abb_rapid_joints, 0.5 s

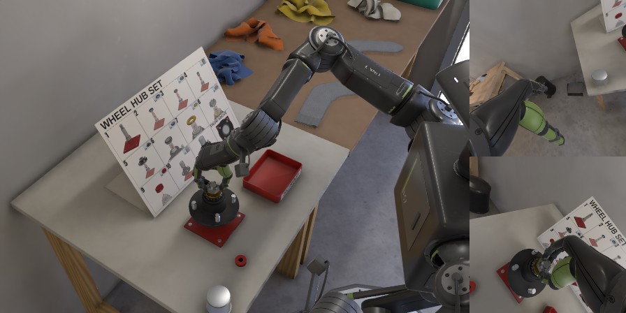R joints 113 23 -106 97 -107 72 -101, 545 -54 151, -1 -2 -100, 100 -3 -1, 24, tips 15 26 124, 24 66 125, 6 64 125, -9 40 59, -21 40 54. L joints 50 73 -11 122 77 -100 34, 401 361 224, 0 0 -100, -100 0 0, 96, tips 15 12 123, 21 -106 124, 4 -106 125, -13 -107 122, -28 -104 102. Torso joints 339. Base. Camera 388 635 989, 10 -68 -72, -99 -15 0
T_ROB_R: MoveAbsJ [112.6,23.3,-106.2,96.9,-106.8,72.4,-100.6], vmax, fine, tool0;
T_ROB_R: g_MoveTo 23.8;
T_ROB_R: Set_thumb [15.2,26.2,124.1];
T_ROB_R: Set_index [24.3,66.1,125.3];
T_ROB_R: Set_middle [6.5,63.8,125.1];
T_ROB_R: Set_ring [-9.4,39.7,59.4];
T_ROB_R: Set_little [-21.2,40.2,54.3];
T_ROB_L: MoveAbsJ [50.0,73.5,-11.1,122.0,77.5,-100.4,34.4], vmax, fine, tool0;
T_ROB_L: g_MoveTo 96.0;
T_ROB_L: Set_thumb [15.0,12.0,123.1];
T_ROB_L: Set_index [21.1,-105.6,124.2];
T_ROB_L: Set_middle [4.0,-106.2,125.3];
T_ROB_L: Set_ring [-12.6,-106.9,121.5];
T_ROB_L: Set_little [-28.1,-104.4,102.2];
Set_torso [338.9];
Set_base [0.0,0.0,0.0];

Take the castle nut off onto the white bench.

T_ROB_R: MoveAbsJ [112.7,23.7,-105.9,96.8,-106.3,72.0,-101.4], vmax, fine, tool0;
T_ROB_R: g_MoveTo 8.7;
T_ROB_R: Set_thumb [17.6,46.1,118.5];
T_ROB_R: Set_index [22.3,55.9,122.3];
T_ROB_R: Set_middle [5.5,54.9,121.2];
T_ROB_R: Set_ring [-10.4,41.0,56.9];
T_ROB_R: Set_little [-21.2,41.2,52.3];
T_ROB_L: MoveAbsJ [49.9,73.6,-11.1,122.0,77.5,-100.4,34.4], vmax, fine, tool0;
Set_base [-0.1,0.1,0.0];
